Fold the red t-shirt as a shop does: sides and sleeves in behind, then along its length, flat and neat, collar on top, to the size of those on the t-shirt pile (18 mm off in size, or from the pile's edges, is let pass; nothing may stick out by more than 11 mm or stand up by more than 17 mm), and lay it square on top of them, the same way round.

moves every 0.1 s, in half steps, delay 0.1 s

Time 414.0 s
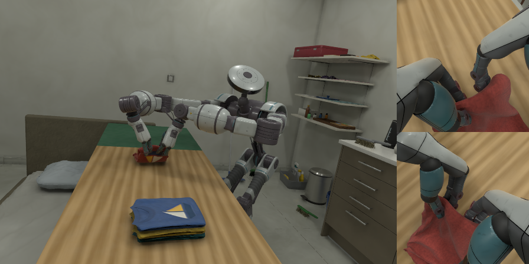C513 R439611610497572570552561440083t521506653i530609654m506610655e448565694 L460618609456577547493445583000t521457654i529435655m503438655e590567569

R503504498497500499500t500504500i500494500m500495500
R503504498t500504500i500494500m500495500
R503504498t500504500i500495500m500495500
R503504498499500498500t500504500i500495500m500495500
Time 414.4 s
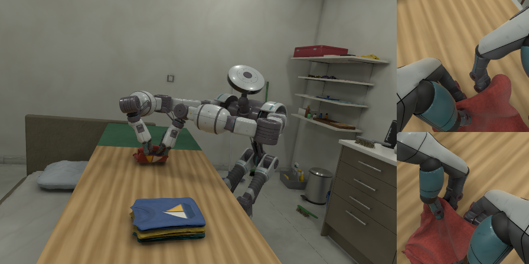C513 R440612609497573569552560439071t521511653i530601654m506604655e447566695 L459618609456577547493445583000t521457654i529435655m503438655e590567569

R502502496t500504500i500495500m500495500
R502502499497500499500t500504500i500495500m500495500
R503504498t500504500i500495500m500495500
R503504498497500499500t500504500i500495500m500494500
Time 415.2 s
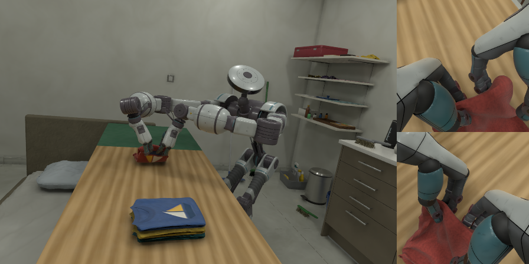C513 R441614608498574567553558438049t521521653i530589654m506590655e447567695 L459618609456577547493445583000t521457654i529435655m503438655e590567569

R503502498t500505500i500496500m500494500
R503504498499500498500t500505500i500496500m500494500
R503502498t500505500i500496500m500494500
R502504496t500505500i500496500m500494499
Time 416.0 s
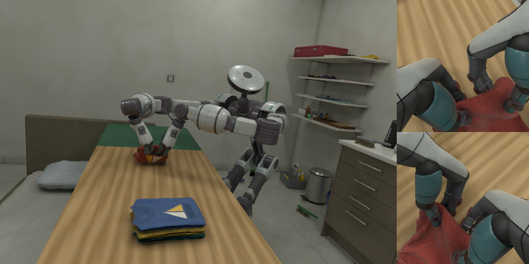C513 R443615607498576565553556436024t522532653i530579655m506575655e447568695 L459618609456577547493445583000t521457654i529435655m503438655e590567569

R506504494499500498500t500505500i500495500m500495500
R505504493t500505500i500495500m500495500
R503504494t500505500i500495500m500495500
R504504495t500506500i500495500m500494500
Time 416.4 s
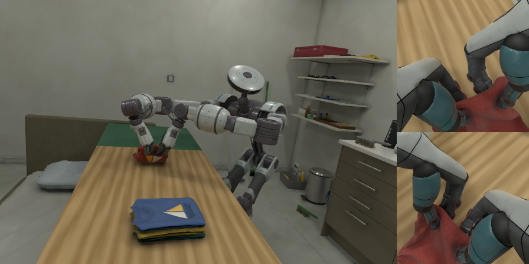C513 R444616606499576565553555436012t522538653i530572655m506569655e447569694 L459618609456577547493445583000t521457654i529435655m503438655e590567569

R506504494t500506500i500495500m500494500
R506504494t500506500i500494500m500494500
R506504494t500508499i500493499m500495499
R504504495497500499500t500504499i500492499
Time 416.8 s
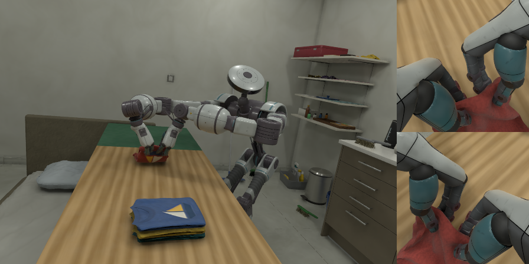C513 R445617605499576565553556436005t521541655i530568656m505565656e448569693 L459618609456577547493445583000t521457654i529435655m503438655e590567569

R504504495t501513496i500493497m501494497
Rt502526492i499485494m501490495
Rt504539485i499478490m501486493
Rt505541483i499476488m501485492
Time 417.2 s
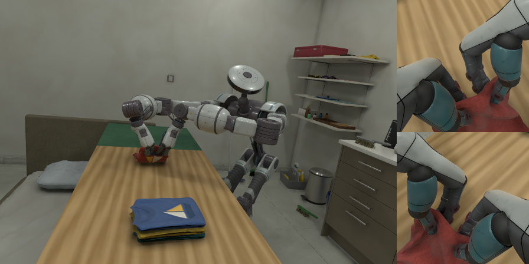C513 R445618604499577564554555436003t521542654i529566655m505564656e448570693 L459618609456577547493445583000t521457654i529435655m503438655e590567569

Rt505540483i500475488
hold
hold
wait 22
R500494500497500499500 L498494504497500499500
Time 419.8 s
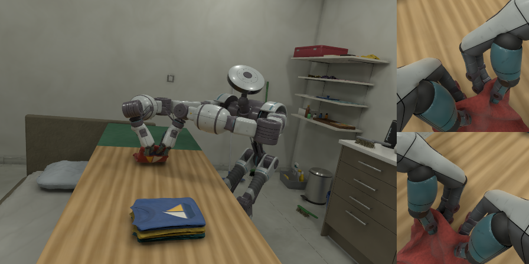C513 R445618604499577564554555436001t521543654i530566655m503562655e448570693 L459618609456577547493445583000t521457654i529435655m503438655e590567569

R498488501 L498490508495500498500
R497482506494502497500e489488518 L497482511492500498500e486474508
R494478510491502496500 L498478513491500496500
R492474514488500495500 L496472514488500495500
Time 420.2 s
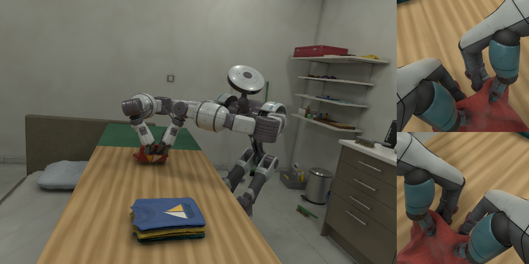C513 R445615604501579562554552434001t521543654i530566655m503562655e447569695 L459616610457579544492448585000t521457654i529435655m503438655e588565569

R493470516488500495500 L495472516488500495500
R491468517485500495500 L494468517485500495500
R490464519485500495500 L493466520485500495500
R490462522484500493500 L490462522484500493500
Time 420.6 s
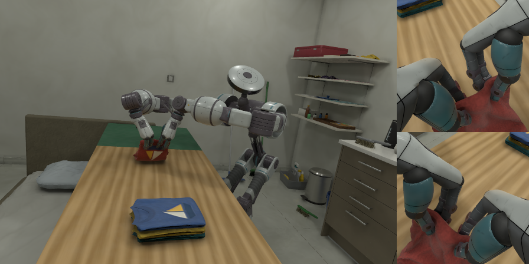C513 R443609607503584554556543429001t522543654i530566655m503562655e444568702 L458610613460584537491457590000t521457654i529435655m503438655e583558572

R490462527484500493500 L490462527484500493500e460454527
R489460529483502494500e480494553 L491460528483500494500e462448531
R488460532483502494500e481492557 L490460531482502492500
R488452532482502492500e484488557 L488454532480502493500
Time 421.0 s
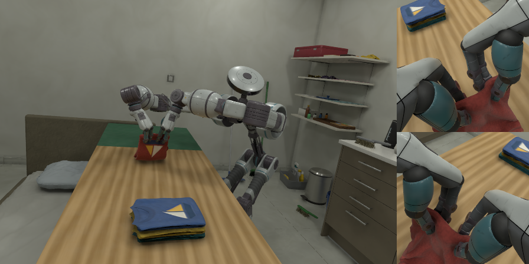C513 R441602612507590544557533425001t522543654i530566655m503562655e440568712 L456602618464589527489467594000t521457654i529435655m503438655e576550577

R488464536483502491500 L489462534482502492500
R485460534482502492500 L486460531483502494500
R486460531483502494500 L487460530483502494500
R488460532484502493500 L490460531483502494500
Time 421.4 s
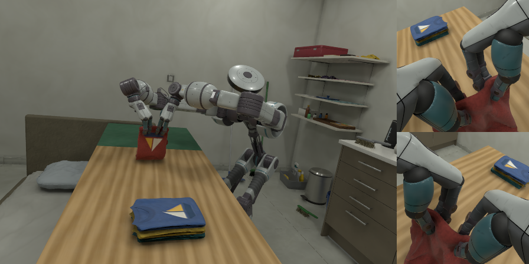C513 R439593618512594532557520421001t522543654i530566655m503562655e436567724 L454594624469594516489480597000t521457654i529434655m503438655e568540584

R488460532484502493500 L490458531483502494500
R490462531484504493500 L489462529483504494500
R491464528484504493500e493498548 L490464527483504494500e474458540
R492466523485504495500 L493466520485504495500
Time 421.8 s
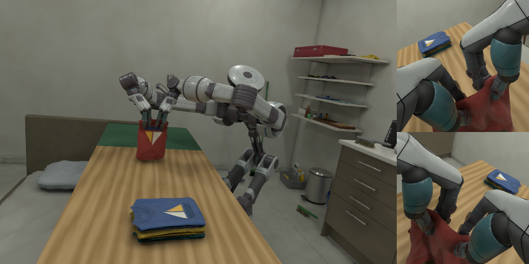C513 R437585624517596521556508418001t522543654i530566655m503562655e434568733 L452586630473596505491493599000t521457654i529434655m503438655e561533592

R492466518488504495500 L495466515488502495500
R495468512488504495500 L496468509489504497500
R496472509491504496500 L497472506491504496500
R497476506494502497500 L498474505492504498500
